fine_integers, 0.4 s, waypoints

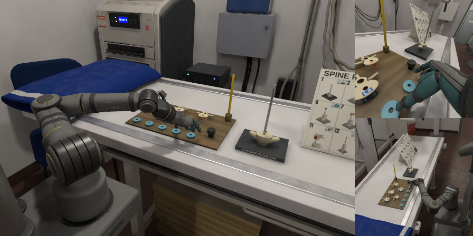R 482 -108 45, 55 8 -83, 15 -99 0, 58, tips 13 -9 104, 13 86 104, 5 37 63. Base. Camera -239 -436 515, 78 41 -47, 47 -88 1
48243,-10831,4516,-29580,-2270,-8986,5757,1283,-860,10364,1312,8641,10442,502,3673,6252,0,0,0

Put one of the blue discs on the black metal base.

48261,-11646,3746,-29650,-2028,-9011,2672,1293,1740,10458,1313,5945,10524,502,3673,6052,-17,3,-2
